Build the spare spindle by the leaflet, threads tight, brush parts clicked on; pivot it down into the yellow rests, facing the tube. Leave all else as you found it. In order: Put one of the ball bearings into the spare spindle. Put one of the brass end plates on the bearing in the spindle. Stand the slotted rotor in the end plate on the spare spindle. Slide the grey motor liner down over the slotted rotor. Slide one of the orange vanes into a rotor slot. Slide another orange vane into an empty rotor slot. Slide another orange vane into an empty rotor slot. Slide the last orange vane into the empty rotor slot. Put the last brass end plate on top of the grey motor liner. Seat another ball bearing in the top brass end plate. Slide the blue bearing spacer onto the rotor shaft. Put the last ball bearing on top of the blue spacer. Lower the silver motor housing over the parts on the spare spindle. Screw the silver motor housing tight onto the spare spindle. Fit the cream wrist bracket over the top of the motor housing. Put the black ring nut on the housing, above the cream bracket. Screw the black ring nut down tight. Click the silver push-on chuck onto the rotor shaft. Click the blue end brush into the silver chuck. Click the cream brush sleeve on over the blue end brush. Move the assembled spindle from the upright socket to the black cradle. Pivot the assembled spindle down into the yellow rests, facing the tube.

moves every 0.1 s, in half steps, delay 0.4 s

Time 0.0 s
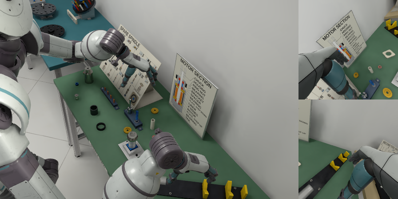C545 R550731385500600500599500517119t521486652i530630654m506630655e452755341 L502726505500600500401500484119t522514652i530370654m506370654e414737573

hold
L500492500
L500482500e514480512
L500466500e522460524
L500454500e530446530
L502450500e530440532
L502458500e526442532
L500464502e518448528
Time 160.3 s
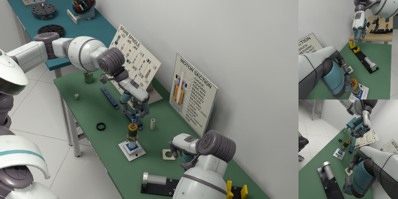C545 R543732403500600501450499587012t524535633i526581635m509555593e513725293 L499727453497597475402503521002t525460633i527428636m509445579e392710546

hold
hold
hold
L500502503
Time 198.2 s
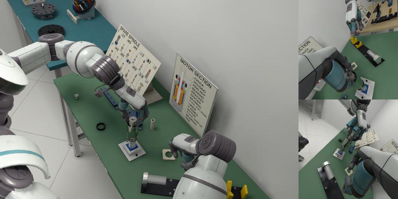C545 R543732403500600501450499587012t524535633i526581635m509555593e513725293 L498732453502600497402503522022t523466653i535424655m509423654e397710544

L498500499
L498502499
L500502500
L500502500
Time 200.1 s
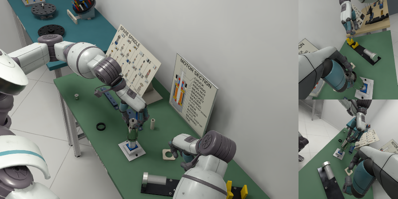C545 R543732402500600501450499587012t524535633i526581635m509555593e513725293 L498735453502600497407503535023t523467653i535424655m509423654e395711544

L500498500499572502500
L500498500499560502500t501484496e548502480
L500498500499548502500m500506497
L500498500500532500500
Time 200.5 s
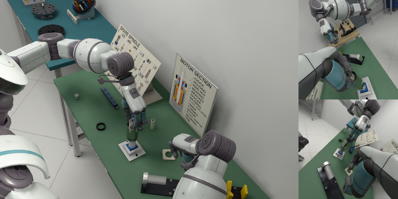C545 R543732403500600500450499587012t524535633i526581635m509555593e513725293 L498735452500600496441503581023t523467653i534424655m509423654e398709544

L501498498500516500500
hold
hold
L500498500500498500500t500488497i498510497m500504498
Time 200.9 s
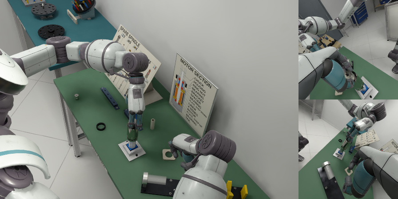C545 R543732403500600500450499587012t524535633i526581635m509555593e513725293 L498735452498600496485503599023t523467653i534423655m509422654e408711539

L500500500500496500500t500495499i499504499m500502499
L500500500500496500500t500501500i500499500m500499500
L500500500500494500500
L500500500500478500500i500499500m500499500
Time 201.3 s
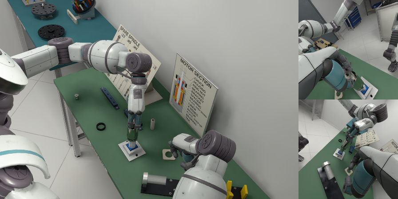C545 R543732403500600501450499587012t524535633i526581635m509555593e513725293 L498735452497600497489503599023t523467653i534424655m509422654e409711539

L500500500500460500500t500501500i500499500m500499500
L497500500503440500500t501502500i500497500m500497500e450488526
L497500500503424500500t500505500i499493499m500494500
L498500499501416498500t500508500i500486499m500491500
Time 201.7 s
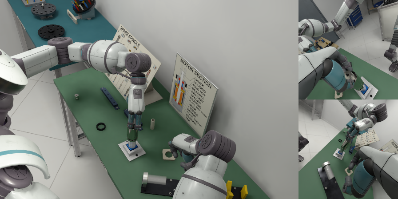C545 R543732403500600501450499587012t524535633i526581635m509555593e513725293 L498735452497600497486503599027t523469654i535422656m509421654e408711539

L498500499501416498500t499509500i499487499m500489500e468500510
L500502500504418498500t499508500i500489500m500490500
L500504500504418498500t499504500m500493500
L500506500503416500500t500501500i500498500
